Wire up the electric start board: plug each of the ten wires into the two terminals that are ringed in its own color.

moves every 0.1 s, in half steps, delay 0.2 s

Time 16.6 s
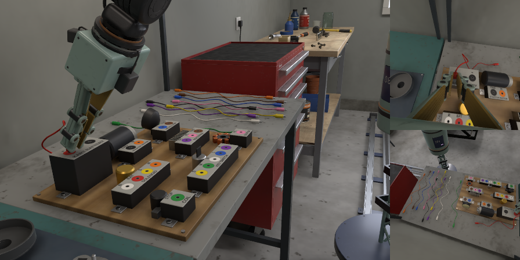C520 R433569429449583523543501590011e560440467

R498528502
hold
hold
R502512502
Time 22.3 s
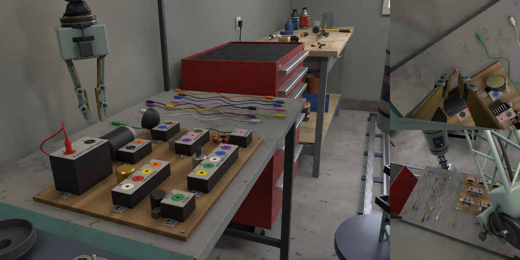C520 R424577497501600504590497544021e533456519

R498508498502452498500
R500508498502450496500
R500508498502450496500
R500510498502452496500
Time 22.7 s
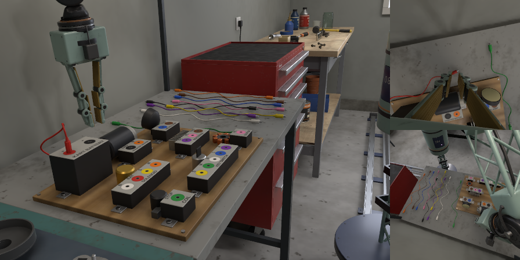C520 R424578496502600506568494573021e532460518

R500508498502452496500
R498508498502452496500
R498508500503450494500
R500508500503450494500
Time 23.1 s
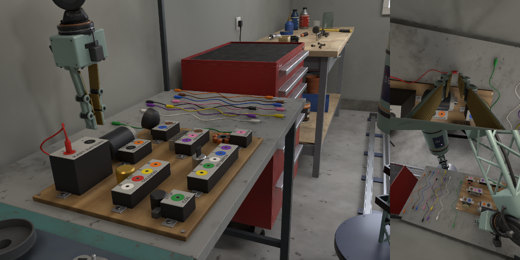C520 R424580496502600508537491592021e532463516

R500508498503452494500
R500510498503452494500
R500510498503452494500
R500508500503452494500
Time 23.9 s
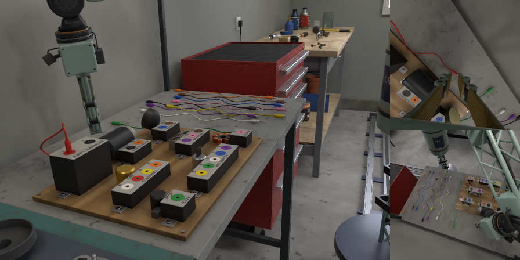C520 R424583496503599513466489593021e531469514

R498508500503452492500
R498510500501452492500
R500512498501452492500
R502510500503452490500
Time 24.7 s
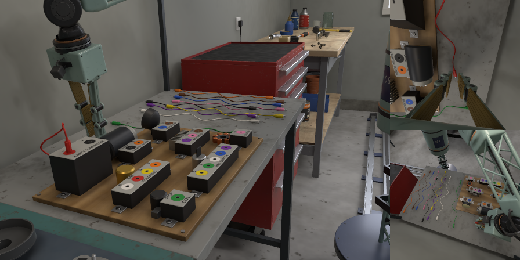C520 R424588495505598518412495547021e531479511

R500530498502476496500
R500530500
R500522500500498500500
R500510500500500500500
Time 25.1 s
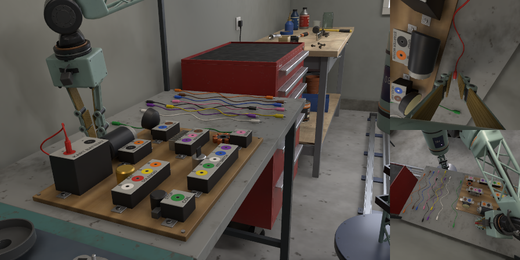C520 R424592495504598520402500522021e531483510

R498508500500500500478
hold
R500500500
hold
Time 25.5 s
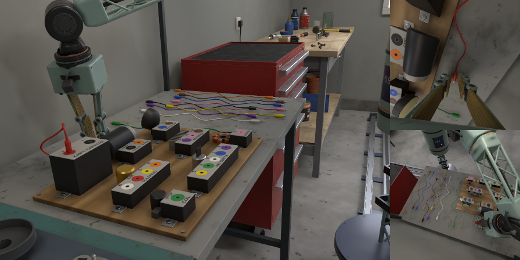C520 R424595495504598521402500521021e531487510

hold
hold
hold
hold
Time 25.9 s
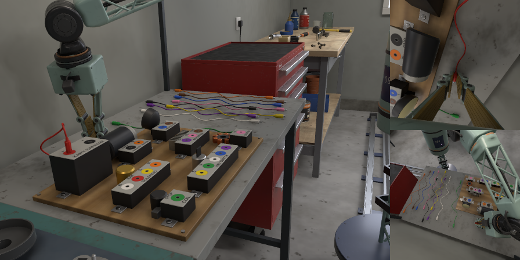C520 R424595495504598521402500521011e531487510

R500488500
R500476500500498500500
R496458502500490500500
R490454503500478500500
R483462506500464498500
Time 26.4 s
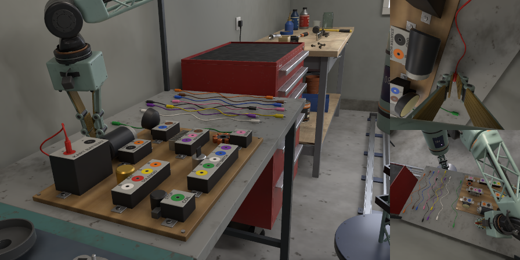C520 R424592495504598521402500520011e531484510

R479482508500454500500
R477498510500450500500
R477500510500450502500
R477506508500448502500
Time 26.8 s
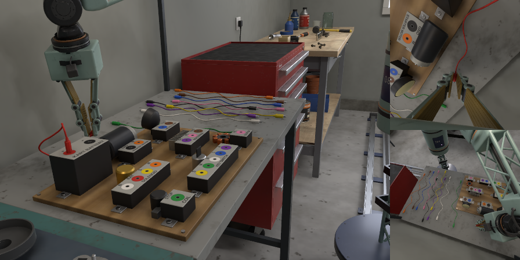C520 R420586497499598521400501492011e531477510

R479510508500448502500
R479510508500448502500
R479516506498452502500
R484526500498460502500
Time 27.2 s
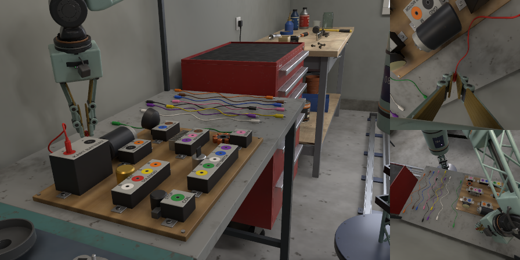C520 R416587498491598519410501456011e532471512

R490532495498470502500
R499530492500484502500
R505522492
R507512495500500500500
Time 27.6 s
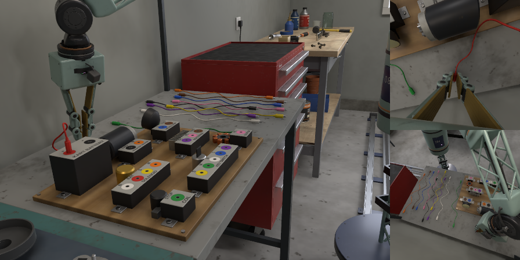C520 R413593498486598516425500434011e531469514

R502504496500500500518
hold
R500500500
hold
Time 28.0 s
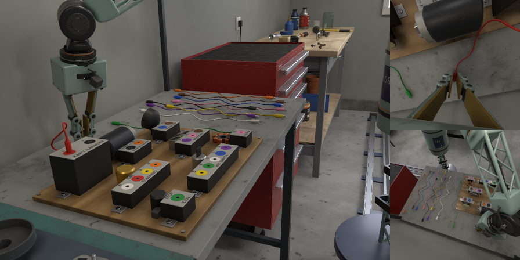C520 R414595497486598516425500433011e532469513

hold
hold
hold
hold
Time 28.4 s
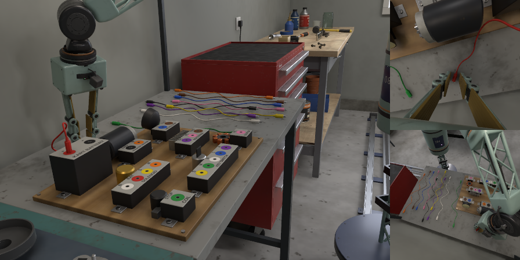C520 R414595497486598516425500433029e532469513

R500492500500500500495
R500482498502500500500
R505470494509502507500
R509466489518504516500
R514468483530504523500
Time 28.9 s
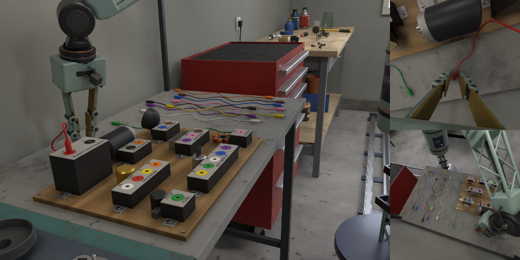C520 R414593497486598517425500434024e532468513

R514476481535506528500
R516484480539506530500
R516482478539506530500
R517484476537506528500
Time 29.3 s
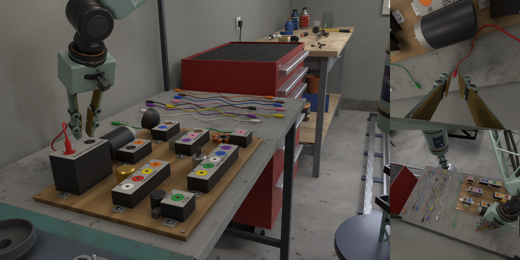C520 R416587494471589535423500436024e537456502

R515486475532506523500
R512488483521504514500
R507492491
R504500498
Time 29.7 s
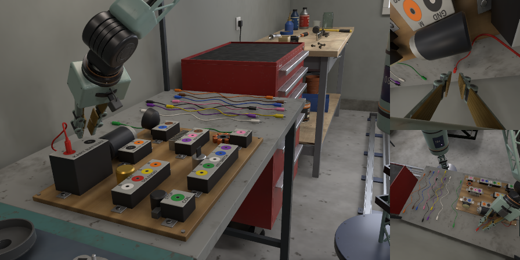C520 R419584490458573554421499439024e543456488

R502502498502500500500
R500502500
hold
hold
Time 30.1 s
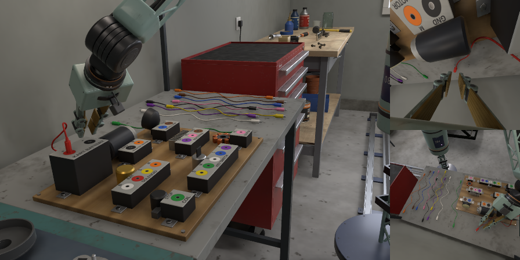C520 R420583489457571556421500439024e544458485

hold
hold
R496506504500502500497
R491512511500504500500
R484528520500508500500
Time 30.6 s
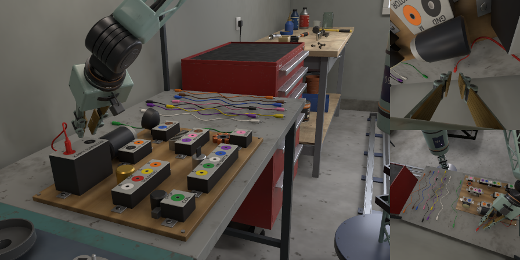C520 R420584489457571556421500439024e544458485

R479538526502510500500
R479540524502508502500
R486534519502506502500
R493522511
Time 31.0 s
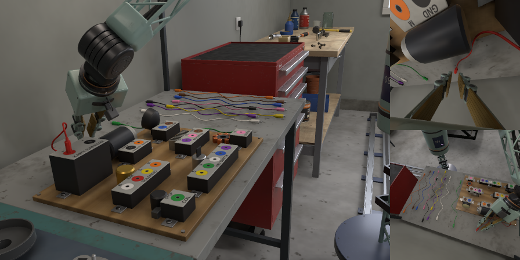C520 R417588493461571558417500444021e542467486

R495518506
R498508504
hold
R500504502
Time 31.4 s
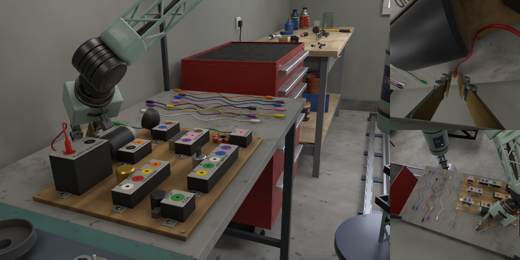C520 R415594495462570560416500446021e540475487

hold
hold
R500500500500500500479
hold
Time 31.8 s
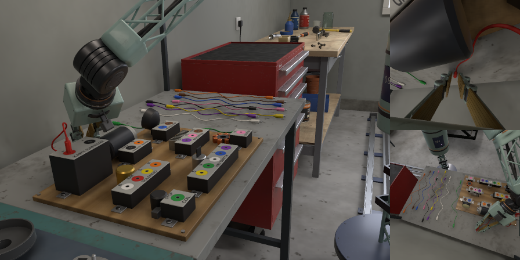C520 R415594496461570560416500446021e540475488

hold
hold
hold
hold
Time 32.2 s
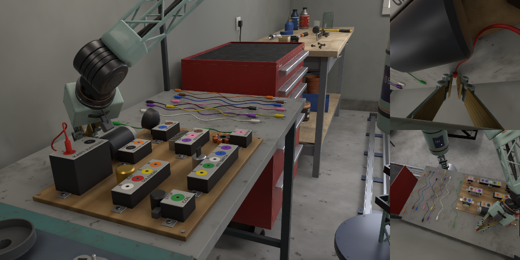C520 R415594496461570560416500446012e540475488

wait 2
R500488500
R500476496498502502500
R506456481491510507500
R512444465485520512500
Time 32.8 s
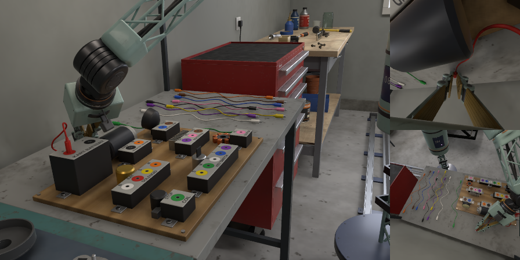C520 R415594496461570560416500446011e540475488

R518440448478528518500
R518448440474534519500
R521456436474536521500
R523460438473536523500
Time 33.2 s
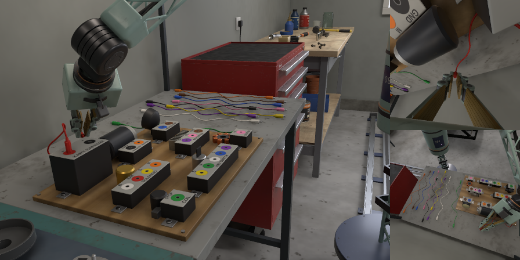C520 R417584489462572557411487457011e542465486

R524462444473534523500
R524464446471534523500
R526464448470534521500
R527464451472534521500
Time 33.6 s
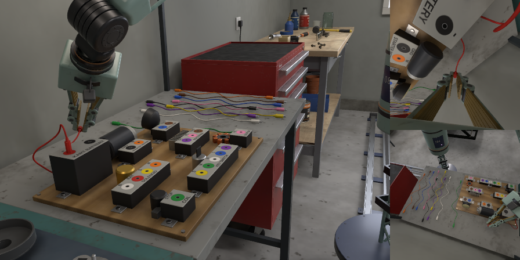C520 R422575476463576553408465485011e546457481

R527464455472534521500
R527466455472536521500
R527466455472536521500
R529468457471536523500
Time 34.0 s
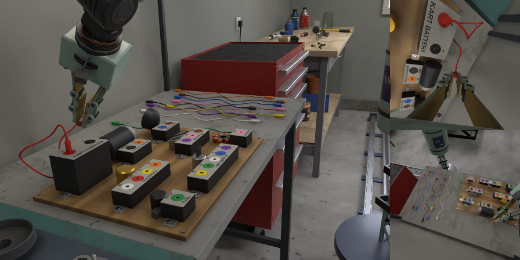C520 R427568466461580546415449516011e551446479

R528468459471534523500
R530470459472534521500
R533470457472534521500
R533474455472534521500
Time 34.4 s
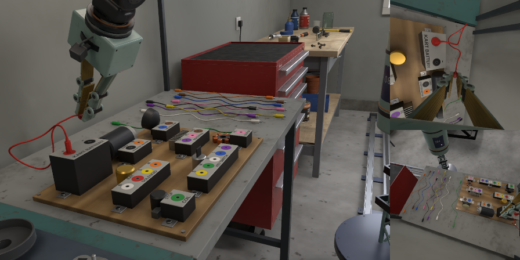C520 R433561457458581540433442547011e557434477

R537480458474534521500
R539486456474536521500
R541492454473536523500
R543498456471534523500
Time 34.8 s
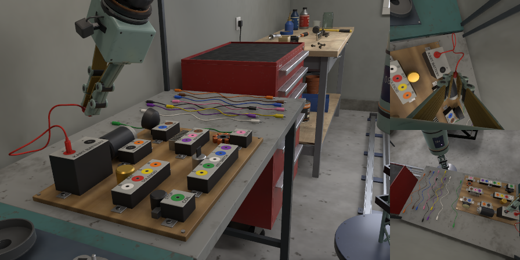C520 R440555448453581534458445572011e563425474

R545506456472534521500
R547514457472534521500
R547522457473536523500
R549532459473536523500
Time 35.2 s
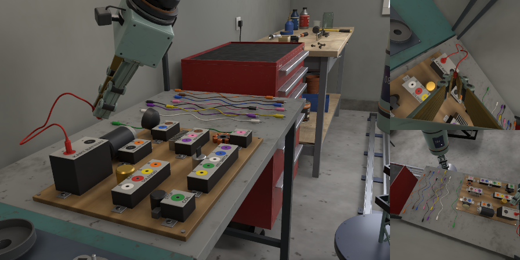C520 R449555439447579530487457589011e570418469

R548540461473536523500
R550546461473534523500
R551550459473534523500
R548554461474532521500
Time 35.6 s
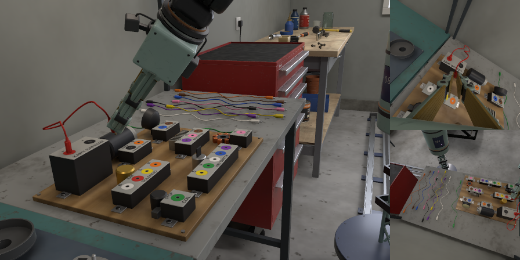C520 R459561430442576530517476596011e576419462

R537554470480524516500
R526548479487516509500
R513534489494508503500
R504522496
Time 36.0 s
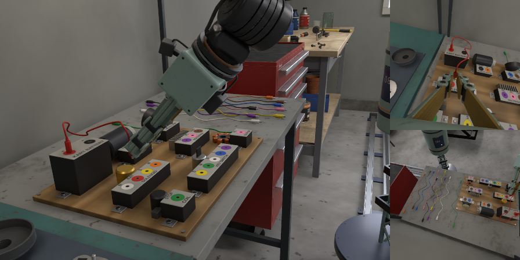C520 R468572422436571530540497592011e580425453

R500512500
R500506502
hold
hold
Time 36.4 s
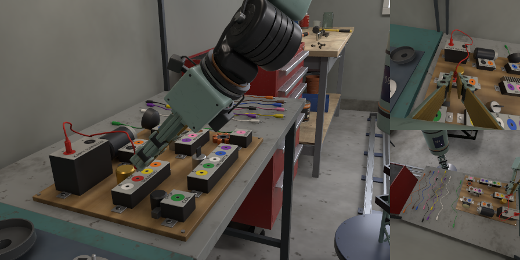C520 R470577421436571531543500590011e580429450

hold
hold
hold
R500506496498500502500
R503514494498500504500
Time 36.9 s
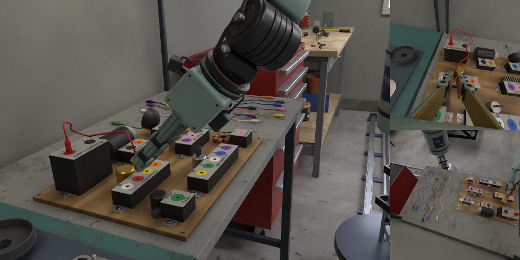C520 R470578421437571530543500590011e580429450

R502516496
R498512500
R496508504
R496508504
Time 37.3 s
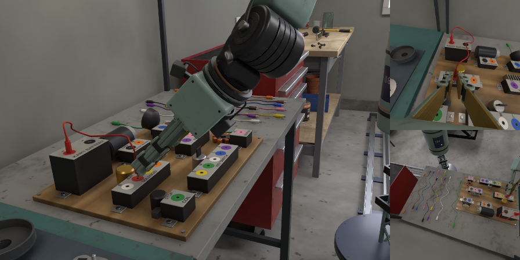C520 R470580420435570530543501590011e580431449

R498508502
R500510498
R500514498
R500516498
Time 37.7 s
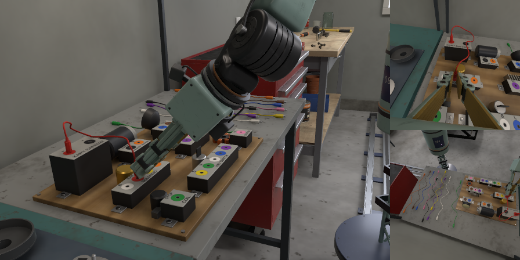C520 R470581421435570530543501590011e579432449

R500518500
R500522500
R500524500
R500524500
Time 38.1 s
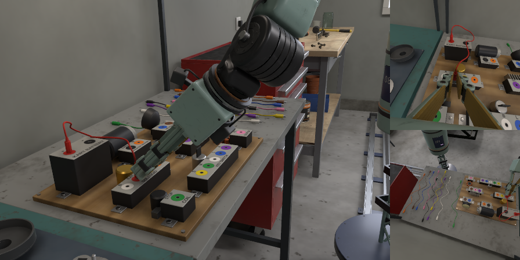C520 R470582421434569530543501590011e579434448

R500520500
R500518500
R500512500
R500506500
R500504500
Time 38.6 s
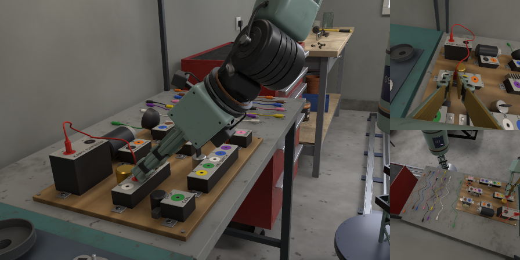C520 R470583421434569530543501590011e579435448

hold
hold
R500502500498500500510
R498500498
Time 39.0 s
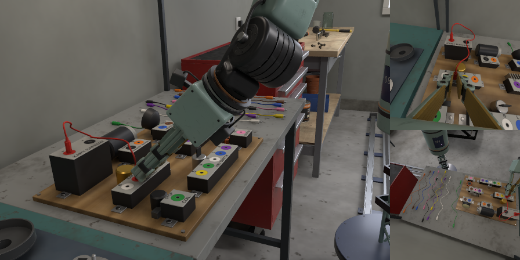C520 R470583421435570530543501590011e579434449

hold
hold
hold
hold
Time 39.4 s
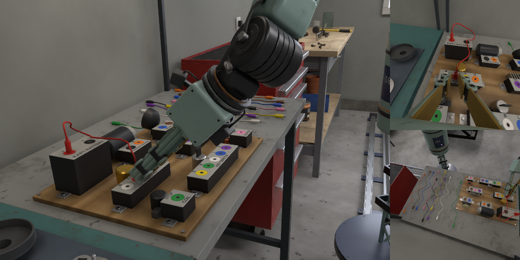C520 R470583420435570529543502590021e579434449

hold
R506492497
R517480494
R532458485
R544442481502498498500
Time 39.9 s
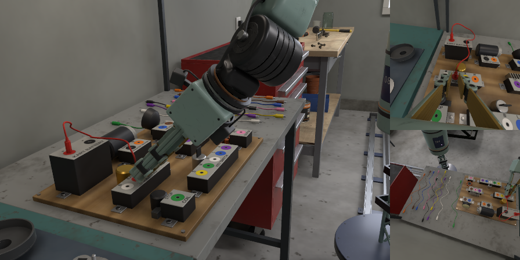C520 R470582420435570529543502590021e579433449

R559424474509494495500
R565412475515486494500
R554408488523478490500
R533416512532470485500
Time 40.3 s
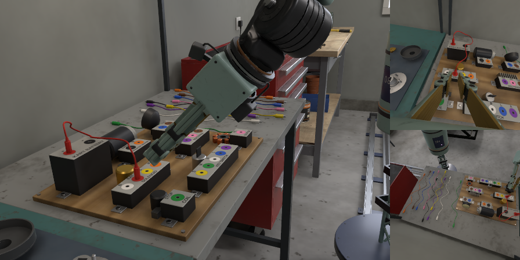C520 R480569416435570529539499592021e586423448

R501438544536466484500
R478458572536466484500
R467484585534466483500
R467498583534464483500
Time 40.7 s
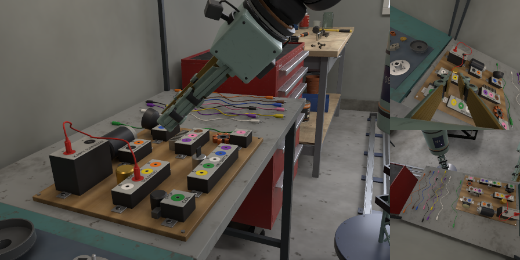C520 R485554420434570528516476596021e594407452

R471508581534464483500
R469512579536466486500
R470514575534466485500
R470514573534464485500
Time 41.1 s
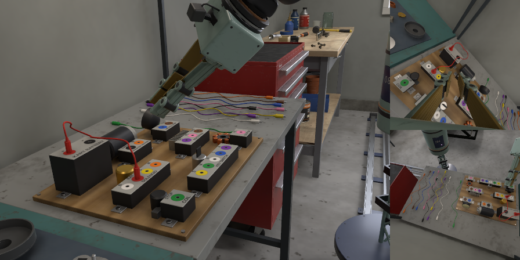C520 R479553437435570528487453588021e589402463

R472512573534464485500
R474514572534466485500
R475516570534466485500
R473516569532464485500
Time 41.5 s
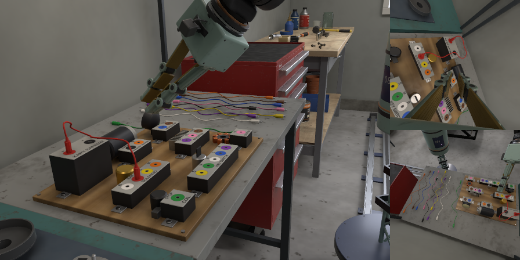C520 R472556453435570528461437567021e582401471

R473514569532464483500
R474514572532464483500
R475514570532464485500
R475514570532464485500
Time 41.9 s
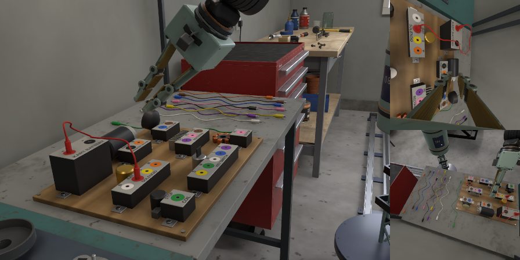C520 R467559467436571528439430537021e576401479

R475514570532464485500
R473516569532464483500
R472514571532464483500
R473514569532464485500
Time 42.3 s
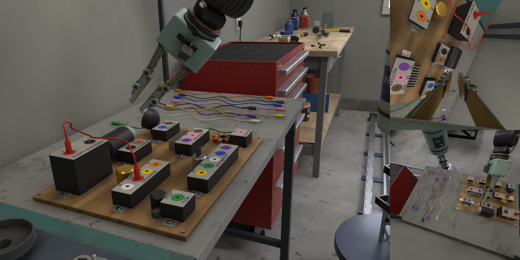C520 R461563482436572527426433502021e570401488

R472516571532464485500
R472516571530462485500
R470518573530462483500
R472516575530462483500
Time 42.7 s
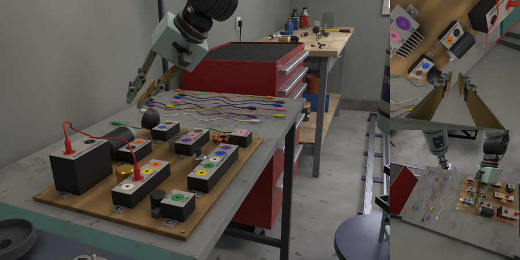C520 R455566497438573527422446467021e564402498

R470520577530462485500
R469520579530462485500
R469522581530462485500
R467524583530462485500
